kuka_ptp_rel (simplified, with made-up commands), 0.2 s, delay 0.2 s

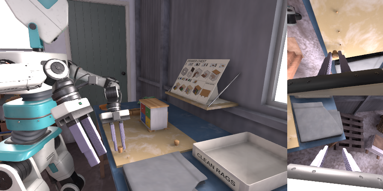R joints 104 80 -100 129 -112 80 49, 451 -363 183, 45 -14 -88, 0 -99 15, 55. L joints 68 14 -84 95 61 -69 13, 458 -94 50, 20 -38 -91, 92 38 4, 25. Torso joints 365. Base. Camera 601 -770 448, -5 97 -22, 100 5 0

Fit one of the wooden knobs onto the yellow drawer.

R: PTP_REL {A1 -0.02, A2 0.04, A3 -0.02, A4 -0.04, A5 0.00, A6 -0.06, A7 -0.06}
L: PTP_REL {A1 1.85, A2 5.10, A3 -5.08, A4 7.31, A5 -10.18, A6 -0.11, A7 -0.70}
L: GRIP(19.6)
